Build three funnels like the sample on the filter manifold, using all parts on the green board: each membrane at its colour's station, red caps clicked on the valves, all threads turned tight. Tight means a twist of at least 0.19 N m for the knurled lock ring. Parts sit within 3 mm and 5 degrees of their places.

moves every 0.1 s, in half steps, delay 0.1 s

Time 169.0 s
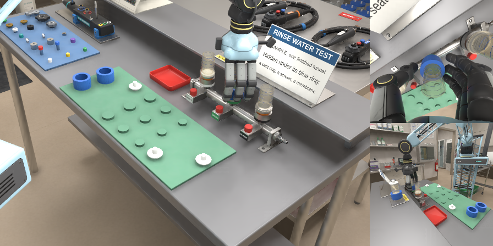C537 R540668515500600497520497402065t500455676i530542678m500543678r470542678e450540474

R497498499500400500500
R498498496503400501500
R498500496501400502500
R499498498501400502500
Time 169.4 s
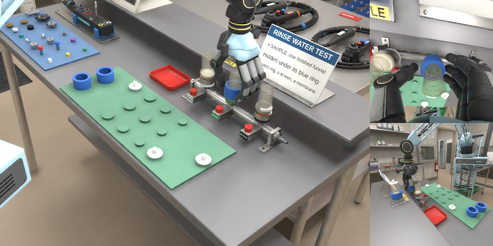C537 R540668515502600498578497438065t500455676i530542678m500543678r470542678e455536468

R499498498501400502500
R501498497501400502500
R501500497501402502500
R501500497501402502500
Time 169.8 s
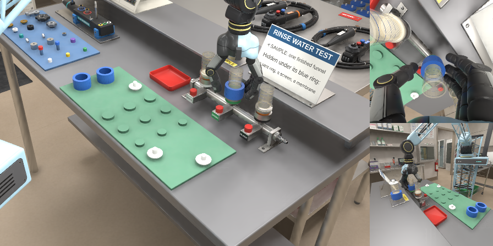C537 R540667515502600499600498503065t500455676i530542678m500543678r470542678e461532461

R501500497500400500500
R503498496500400500500
R502498499501400502500
R502498499501400502500
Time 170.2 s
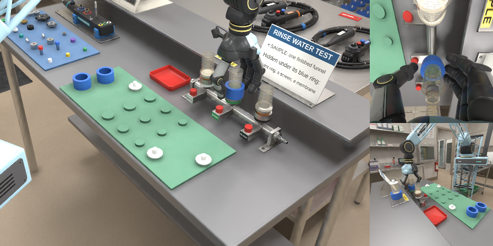C537 R540667514502600501574498567065t500455676i530542678m500543678r470542678e467530454

R502500499500400500500
R502500499500400500500
R501500502498400501500
R503500501498400501500
